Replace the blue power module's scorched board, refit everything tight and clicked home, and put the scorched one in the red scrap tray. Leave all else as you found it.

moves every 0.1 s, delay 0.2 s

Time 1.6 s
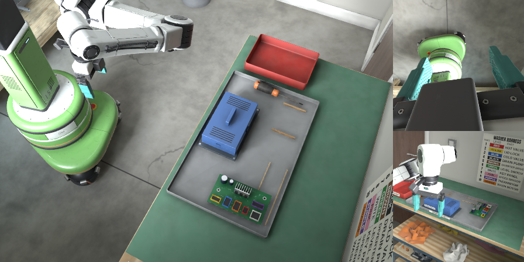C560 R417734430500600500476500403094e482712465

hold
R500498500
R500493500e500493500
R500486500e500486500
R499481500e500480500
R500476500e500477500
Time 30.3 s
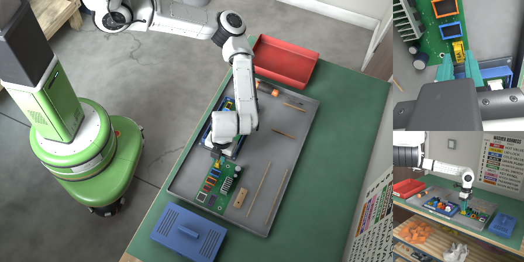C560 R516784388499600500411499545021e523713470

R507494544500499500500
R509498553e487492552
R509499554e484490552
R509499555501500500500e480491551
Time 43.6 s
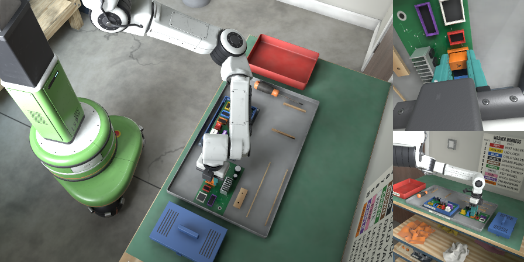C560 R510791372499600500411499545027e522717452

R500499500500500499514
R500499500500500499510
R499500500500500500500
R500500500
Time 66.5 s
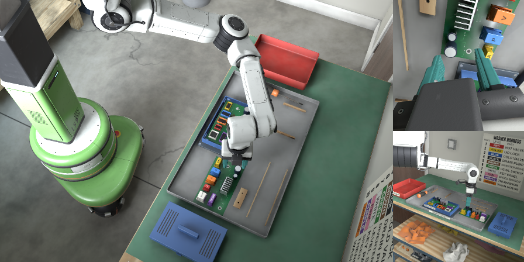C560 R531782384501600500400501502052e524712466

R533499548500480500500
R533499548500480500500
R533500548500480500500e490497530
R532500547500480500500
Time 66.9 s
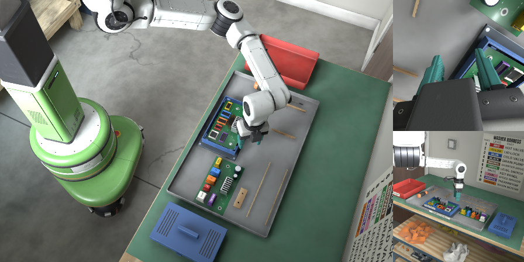C560 R544782404500600500404500473052e520712483

R533500548500480500500
R533500548500480500500
R532499548501480500500e493496517
R532499547501480500500e495494514
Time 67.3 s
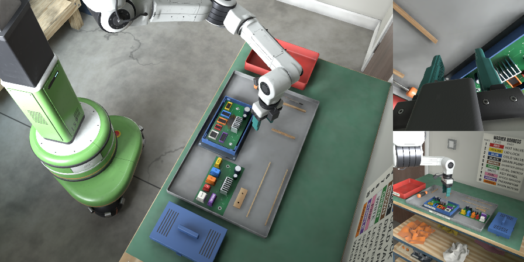C560 R558782424500600500416500446052e516712495

R533499548500480500500e495495512
R532500547500480500500e496497509
R530501543500481499500e498498505
R525504537500484499500e500499501
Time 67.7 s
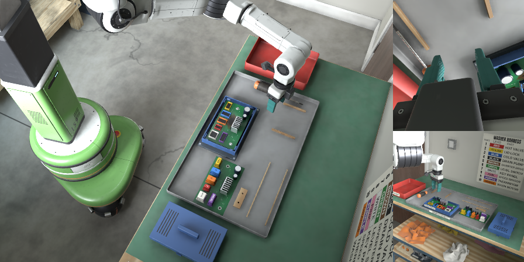C560 R572782445499600500435500424052e513711501

R515508523500490500500
R506510508
R501507500
hold
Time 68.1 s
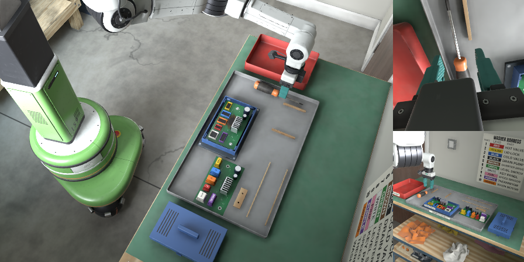C560 R582784460499600500454499411052e513710501

hold
hold
R499500500500500499463
hold
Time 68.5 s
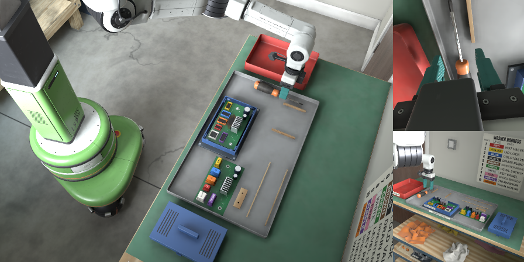C560 R583786460499600500454500411052e513711501

hold
hold
hold
hold
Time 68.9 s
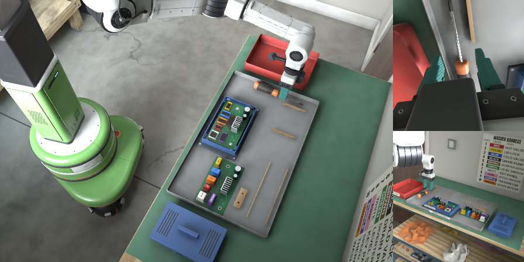C560 R583786460500600500454500411049e512711501

hold
hold
hold
hold
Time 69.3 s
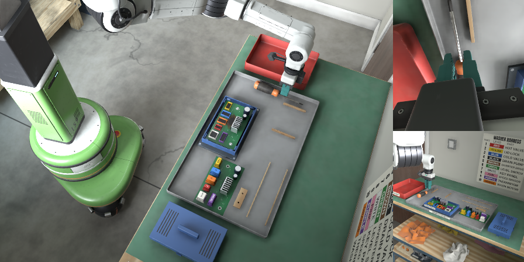C560 R583786460500600500454500411015e512711501

R500503500
R498510500
R497517500
R498522500
R500519500
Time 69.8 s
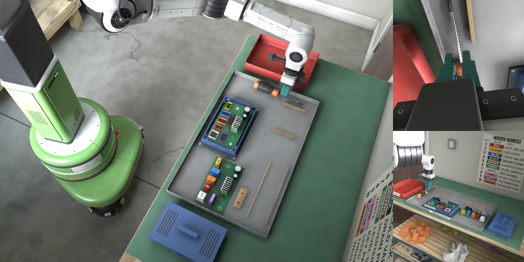C560 R582788460500600500454500411015e512712501

R500510500
hold
hold
R500499500500500500485
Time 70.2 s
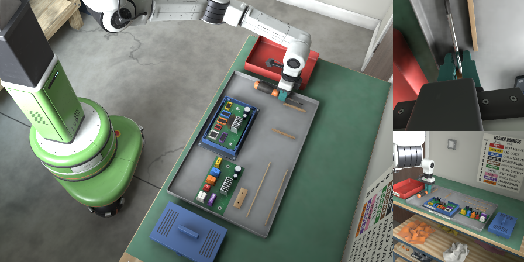C560 R582795460500600500454500411015e512716499

hold
hold
R500500500
hold
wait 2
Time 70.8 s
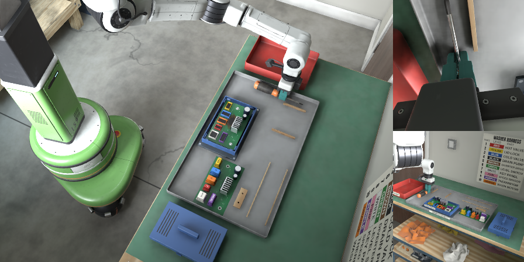C560 R582795460500600500454500411006e512716499

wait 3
R500482500
R499464499
R499456499e503478512
R497463496500498501500e504480508
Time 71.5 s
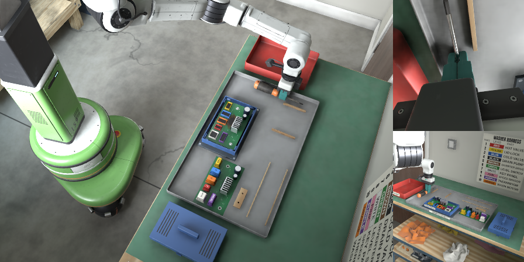C560 R582793460500600500454500411005e512715500

R495475493500487501500e502489504
R493487491500475500500e500497502
R491495489500469500500
R490498487500468500500
